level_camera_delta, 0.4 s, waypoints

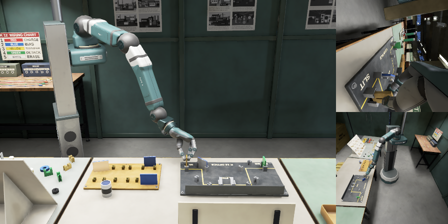R 69 664 1192, 5 75 -66, 99 -13 -8, 2, tips 15 36 124, 21 51 126, 4 54 125. Base. Camera 728, -1 35 94, 100 2 0

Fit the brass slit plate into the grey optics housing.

R500514497500500500498t502509497i500494497m500498499
